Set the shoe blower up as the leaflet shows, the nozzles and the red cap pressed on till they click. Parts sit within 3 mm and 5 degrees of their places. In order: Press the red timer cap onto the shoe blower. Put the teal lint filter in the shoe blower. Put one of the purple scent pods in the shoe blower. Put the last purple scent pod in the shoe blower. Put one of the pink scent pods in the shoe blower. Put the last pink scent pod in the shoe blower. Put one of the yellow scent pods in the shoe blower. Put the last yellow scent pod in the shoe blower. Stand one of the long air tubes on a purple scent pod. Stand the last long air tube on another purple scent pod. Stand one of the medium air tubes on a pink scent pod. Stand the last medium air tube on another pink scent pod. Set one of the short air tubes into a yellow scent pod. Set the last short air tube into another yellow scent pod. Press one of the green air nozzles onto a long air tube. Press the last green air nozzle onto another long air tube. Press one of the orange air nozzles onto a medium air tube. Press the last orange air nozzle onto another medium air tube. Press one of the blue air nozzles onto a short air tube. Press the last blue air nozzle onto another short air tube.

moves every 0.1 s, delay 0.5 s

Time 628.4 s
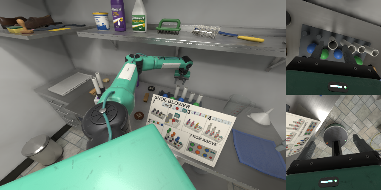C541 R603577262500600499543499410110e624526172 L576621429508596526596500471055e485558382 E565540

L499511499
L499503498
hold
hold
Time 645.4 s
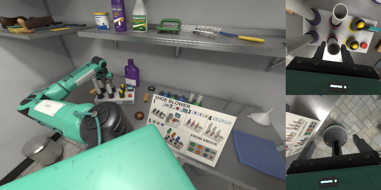C541 R604577262500600499543499410110e625526172 L428616415499596526600500504045e386580320 E565540

L556501498500503500500e516496530
L557506498500503500500e518495531
L556509498499503500500e519494531
L555509498499503500500e522495532
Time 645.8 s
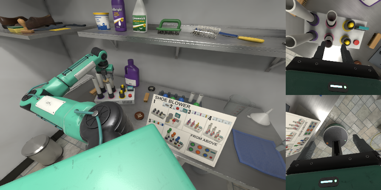C541 R604577263500600499543499410110e625526172 L433602416500596526600500502054e388576324 E565540

L555509498500503500500e524494532
L556509498500503499500e527490533
L556510498500503499500e528489532
L556510498500503500500e532488533
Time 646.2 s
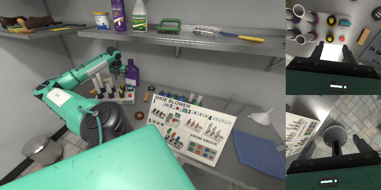C541 R604577262500600499543499410110e624526172 L457603416500597525600500498055e393574336 E565540

L555510498500503500500e536487533
L555509498500503500500e538488531
L555509498499503500500e541488530
L556509499500503499500
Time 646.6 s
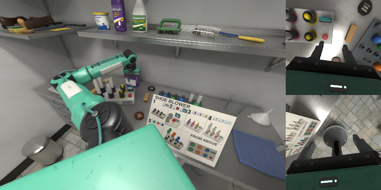C541 R604577262500600499543499410110e624526172 L482608416502597525600500493055e403570349 E565540

L555510498500503499500
L556509498500503500500
L556509498500503500500
L556509498500503499500
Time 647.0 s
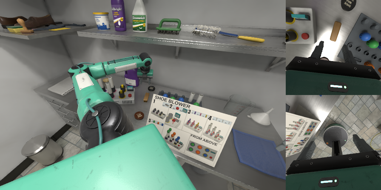C541 R604577262500600499543499410110e624526172 L509614416502597524599501489055e422564366 E565540

L555509498500503499500
L555509498500502500500e557493512
L556509498500503500500e559493509
L556509498500503499500e558494505
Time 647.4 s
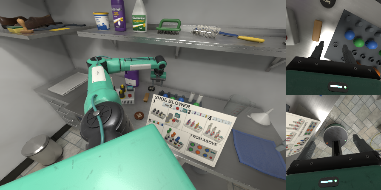C541 R604577262500600499543499410110e624526172 L530618416503597524599501485055e437560374 E565540

L555509499500503499500
L556508499500503499500
L555509498500503500500
L555509498500503500500
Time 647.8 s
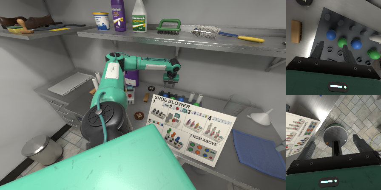C541 R604577262500600499543499410110e624526172 L554623416504597523598501481055e460557381 E565540

L554508499500503499500e561507487
L551508499500503499500e559508483
L541506499501503499500e549508484
L529505498501503500500
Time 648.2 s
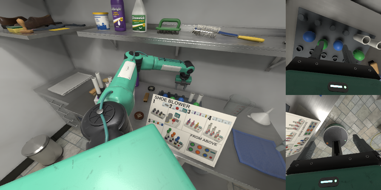C541 R604577262500600499543499410110e624526172 L579627416505598522597500477055e484555382 E565540

L514501499
L503499499
hold
hold
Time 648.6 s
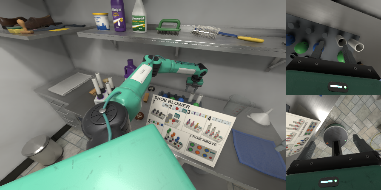C541 R603577262500600499543499410110e624525172 L601631416506598520596500472055e508558377 E565540

hold
hold
L500510498
L499522498
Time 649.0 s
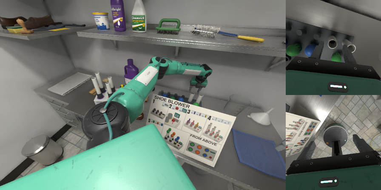C541 R603577262500600499543499410110e623525172 L607632416506598521596500471055e517560373 E565540

L499525498
L499520499
L499510499
L499502498
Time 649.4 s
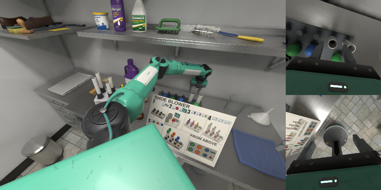C541 R603577262500600499543499410110e623525172 L607632416507598521596500471055e517560373 E565540

hold
hold
L499498498500500500460
L499498499500500500460
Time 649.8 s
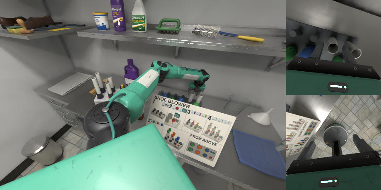C541 R603577262500600499543499410110e623525172 L607643416506598521596500471055e519565372 E565540

L499498499500500500460
L499498498500500500490
L499496498500500500490
L499482498500500500490
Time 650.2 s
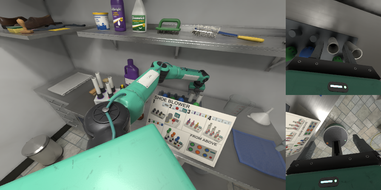C541 R603577262500600499543499410110e623525172 L607643416506598521596500471054e519565372 E565540

L500465498e500483500
L499452499500499500500
L496448499500497500500
L479455501500497500500
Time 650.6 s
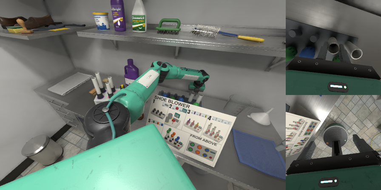C541 R603577262500600499543499410110e623525172 L607643416506598521596500471032e519565372 E565540

L461464504500497500500
L448476507500497500500e453488515
L444485507500497500500e450491512
L444492506499497500500
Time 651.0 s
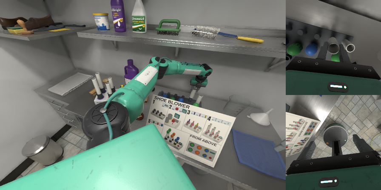C541 R603578262500600499543499410110e624526172 L607629416506598521596500472032e517560373 E565540

L444495506499497501500
L445497506500497501500
L444497506500496501500
L444497506500496500500
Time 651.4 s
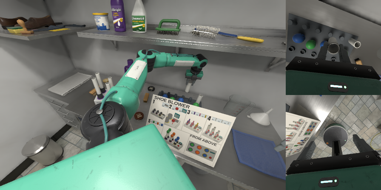C541 R603577262500600499543499410110e624526172 L590615418506598521597500476032e501552379 E565540

L444497506500497500500
L444497506500497500500
L445496506500497500500
L444497506499497501500
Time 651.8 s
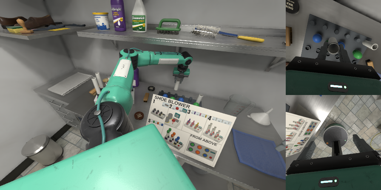C541 R604577262500600499543499410110e624526172 L567613421505598521598500480032e478552382 E565540

L445497506500497501500
L445497507500497500500
L444497506500497500500
L444496506500497500500e465512482
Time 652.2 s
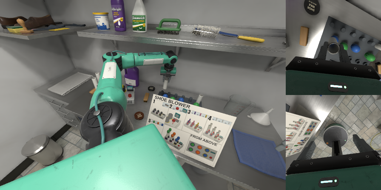C541 R604577262500600499543499410110e624526171 L543612425504598522599499485032e457555380 E565540

L445496506500497501500e467515481
L445497506500497501500
L445497507500497500500
L444498507500497500500
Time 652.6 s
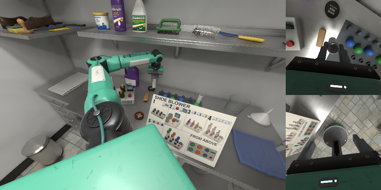C541 R604577262500600499543499410110e624526171 L519612428503598521599499490032e437559374 E565540

L445497506500497500500
L445496506500497501500e478512480
L445496506500497501500
L447497506500497500500
